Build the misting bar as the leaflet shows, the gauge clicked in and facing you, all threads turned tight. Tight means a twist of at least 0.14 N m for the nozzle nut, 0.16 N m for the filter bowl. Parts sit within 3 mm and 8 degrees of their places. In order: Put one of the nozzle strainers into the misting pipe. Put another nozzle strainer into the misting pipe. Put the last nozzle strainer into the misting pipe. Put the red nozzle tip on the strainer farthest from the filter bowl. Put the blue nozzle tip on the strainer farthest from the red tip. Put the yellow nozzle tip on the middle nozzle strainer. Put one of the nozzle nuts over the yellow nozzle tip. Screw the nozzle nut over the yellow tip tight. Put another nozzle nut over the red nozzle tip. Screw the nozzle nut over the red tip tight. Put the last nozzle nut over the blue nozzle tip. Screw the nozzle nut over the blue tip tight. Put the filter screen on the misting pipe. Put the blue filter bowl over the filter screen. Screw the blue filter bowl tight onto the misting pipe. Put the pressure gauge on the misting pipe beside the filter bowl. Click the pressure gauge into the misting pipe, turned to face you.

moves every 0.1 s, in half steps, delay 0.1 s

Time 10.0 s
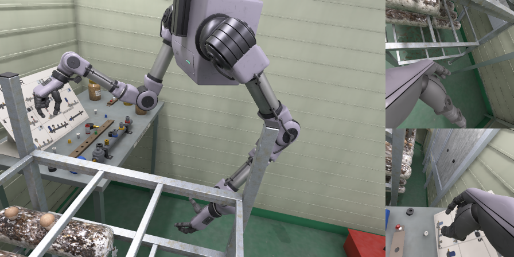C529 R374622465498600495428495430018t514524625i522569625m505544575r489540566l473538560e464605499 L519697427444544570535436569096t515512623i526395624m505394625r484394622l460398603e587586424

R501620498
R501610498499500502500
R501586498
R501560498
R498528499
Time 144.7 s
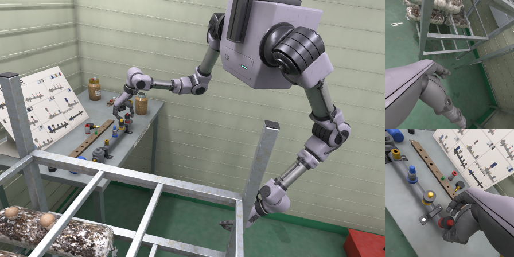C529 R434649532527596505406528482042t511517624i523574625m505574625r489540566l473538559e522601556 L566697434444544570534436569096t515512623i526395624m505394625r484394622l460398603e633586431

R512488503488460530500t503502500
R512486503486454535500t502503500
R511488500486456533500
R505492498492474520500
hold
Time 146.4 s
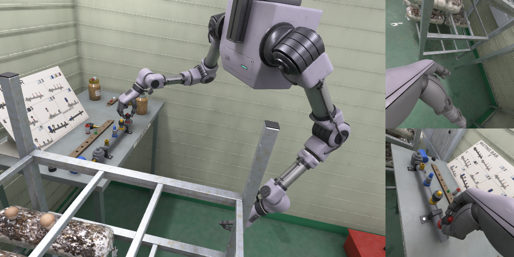C529 R436646532500600500413500450024t515526625i522565625m505566626r489540566l473538559e532590575 L566697434444544570534436569096t515512623i526395624m505394625r484394622l460398603e633586431

Rt501509498i500498499m500495498
Rt502522493i499491497m500489496r500501498l500500498
Rt502524493i499490497m500488496r500500497
R500500500500510500500t502524492i499489497m500488496l500500497
R499500502500522500500t502525491i499488496m500487495r500500497
R498500499500528500500t502526490m500486494r500500497l500500498
R497500501500530500500i499488496l500500498
R499500502500530500500t505530488i499487495m500484493r500500497l500500498
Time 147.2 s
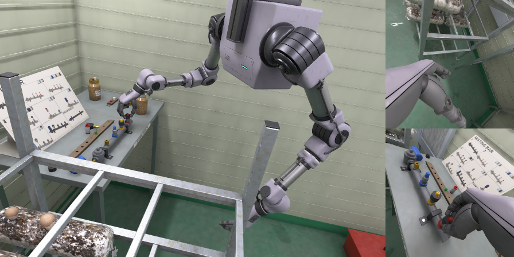C529 R436646532500600500408500461020t514529624i522563625m505565625r489540561l473538556e534593572 L566697434444544570534436569096t515512623i526395624m505394625r484394622l460398603e633586431

R498500504502528501500t507533486i499486495m500482492l500500498
R498500504502522501500t508535485i499485494m500481491r500501497l500501498
R498500504502516501500l500501498
R498500504500512500500r500501498l500501498
R499500502501510498500
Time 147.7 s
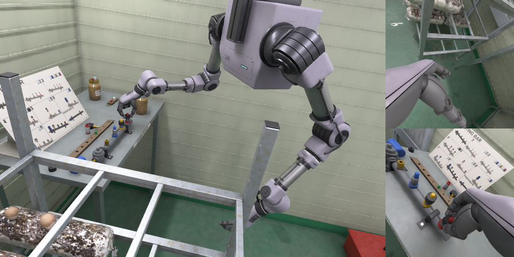C529 R436646532500600500402500481019t512529624i522562624m505565625r488541557l473538553e537597565 L566697434444544570534436569096t515512623i526395624m505394625r484394622l460398603e633586431

R498500504501510498500
R498500504502510501500t509535485r500502499l500501499
R498500504502512501500
R499500502500512500500
R498500504500510500500t511535484i499486495l500501500
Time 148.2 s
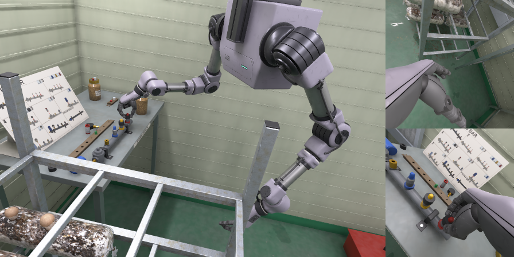C529 R436646532500600500401500489019t512530624i522562624m505564625r488543556l472540551e537599562 L566697434444544570534436569096t515512623i526395624m505394625r484394622l460398603e633586431

R498500504500510500500
R499500502500512500500
R499500502500512500500
R499500502500510500500
R499500502502510501500
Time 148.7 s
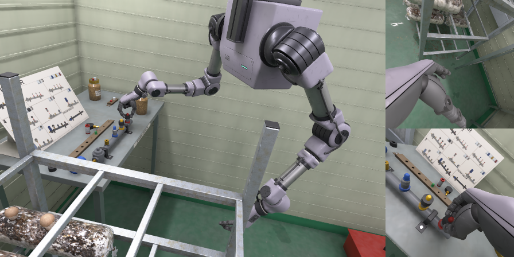C529 R436646532500600499400500498019t513530624i522562624m505564625r488543555l472540551e538601559 L566697434444544570534436569096t515512623i526395624m505394625r484394622l460398603e633586431

R499500502500498500500
hold
hold
R500500500
hold
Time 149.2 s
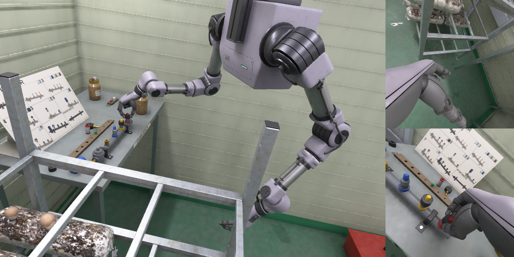C529 R436646532500600499400500498019t515530624i522563625m505564625r488543555l472540551e538601559 L566697434444544570534436569096t515512623i526395624m505394625r484394622l460398603e633586431

Rt505522492i499491497m500488495
Rt501504499i500498499m500498499
Rt500499500i500501500m500501500
hold
Rt501500500i500501500
R500500500t501500500i500501500m500501500
Rt501497500i500504500m500504500
Rt501492499i501509500m500508499r500498504l500498503
R500494500t501489500i501512501m500510500r500499505l500499504
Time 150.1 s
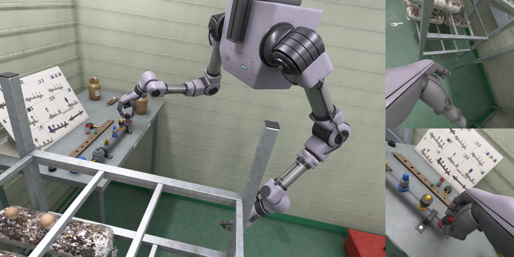C529 R436646532500600499400500499026t515527624i522566625m505568625r488543555l472540551e538601559 L566697434444544570534436569096t515512623i526395624m505394625r484394622l460398603e633586431

R500478500t500492500i501508501m500506500r500499505l500499504
R490468494t500497500i500503500r500499506l500499505
R462474478500498500500
R432486461500496500500r500499504l500499504
R409498447500496500500r500499502
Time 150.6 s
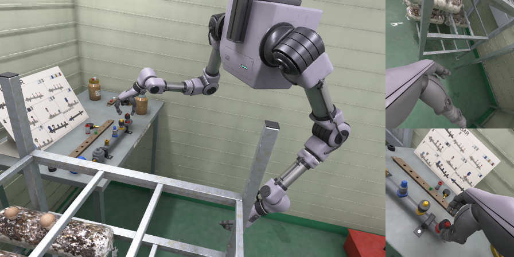C529 R433642530500600499400500498044t515517624i523576625m505576625r489541564l473538558e534601558 L566697435444544570534436569096t515512623i526395624m505394625r484394622l460398603e633586431

R401504442502496501500
R403506442502494501500
R417506450
R438504466501498503500
R461502475
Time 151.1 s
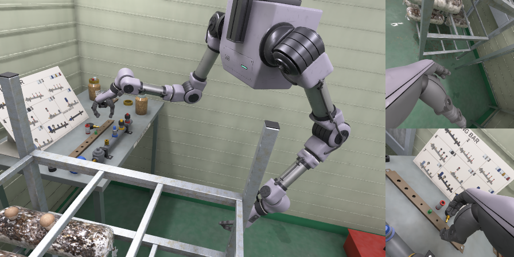C529 R409642517500600500400500494044t515517624i523576625m505576625r489540566l473538560e512605534 L566697434443544570534436569096t515512623i526395624m505394625r484394622l460398603e633586431

R485502489
hold
hold
R499500502500498500500
hold
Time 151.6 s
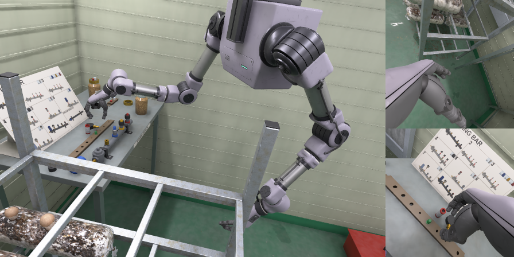C529 R404643514499600500400499494044t515517624i523576625m505576625r489540566l473538560e508605529 L566697434444544570534436569096t515512623i526395624m505394625r484394622l460398603e633586431

R500500500500500500500
B501502503
B505507516
B510516534
B514524548
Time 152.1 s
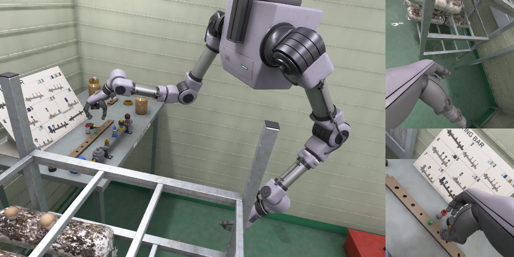C529 R403643510499600500400500491044t515517624i523576625m505576625r489540566l473538560e506605527 L566697434442544569533436569096t515512623i526395624m505394625r484394622l460398603e634586431

B516527553
B514524548
B510516533
hold
hold
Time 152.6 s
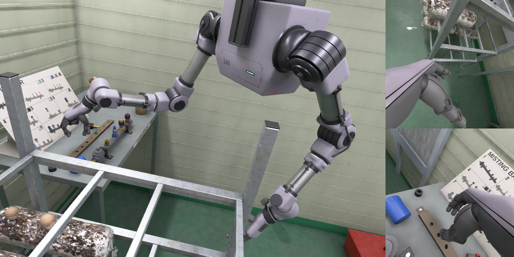C529 R397643469499600500403499475044t515517624i523576625m505576625r489540566l473538560e496605503 L570697420432544558522436574096t515512623i526395624m505394625r484394622l460398603e637586429

hold
hold
hold
hold
R495504485500498500500
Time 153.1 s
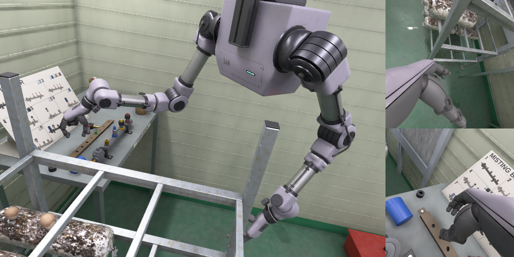C529 R397643469499600500403499475044t515517624i523576625m505576625r489540566l473538560e496605503 L570697420432544558522436574096t515512623i526395624m505394625r484394622l460398603e637586429

R490508468500494500500
R482514445500490500500
R476520427500488500500
R469526412500484500500
R466526404500484500500
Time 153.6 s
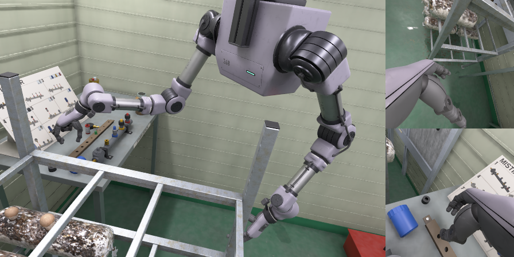C529 R393646459500600500405500469044t515517624i523576625m505576625r489540566l473538560e492603494 L570697420432544558521436574096t515512623i526395624m505394625r484394622l460398603e637586429

R467526406500484500500
R473524419500486500500
R484528450
R492530477500496500500
R499522497
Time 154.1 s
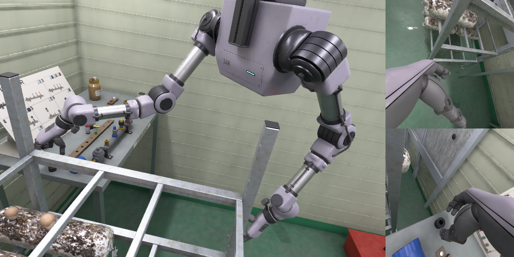C529 R386652437500600500409500458044t515518624i523576625m505576625r489540566l473538560e482595476 L570697420432544558521436574096t515512623i526395624m505394625r484394622l460398603e637586429

R500508500
hold
hold
hold
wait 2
R499516502499500502500
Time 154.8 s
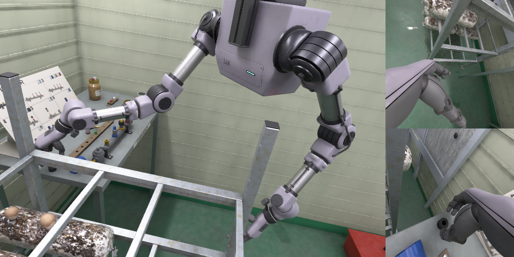C529 R386655437500600500410500457044t515517624i523576625m505576625r489540566l473538560e482594475 L570697420432544558522436574096t515512623i526395624m505394625r484394622l460398603e637586429

R499530502
R501534503
R500528500
R500518500
hold
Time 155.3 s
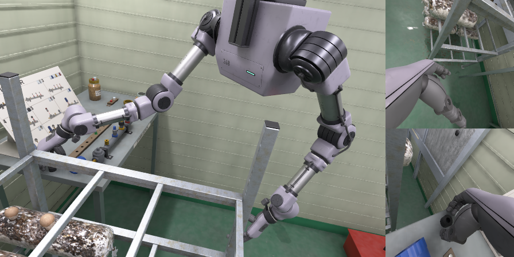C529 R386662437500600500410500457044t515517624i523576625m505576625r489540566l473538560e481593475 L570697420432544558522436574096t515512623i526395624m505394625r484394622l460398603e637586429

hold
R500500500
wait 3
Rt500503500i500497500m500497500
Rt500505500i500496500m500495500
Ri500496500m500495500
Ri500496500m500495500
